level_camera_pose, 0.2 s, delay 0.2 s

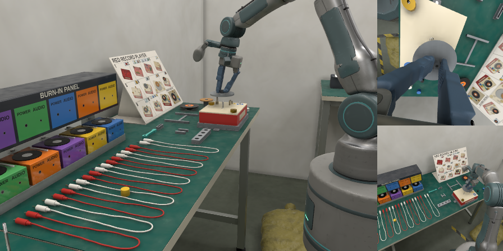R 126 251 1347, -17 98 8, -91 -19 37, 14. Base. Camera 382, 0 29 96, 100 1 0
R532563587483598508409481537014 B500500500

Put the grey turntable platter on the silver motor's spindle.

R532564576483598506408481534000
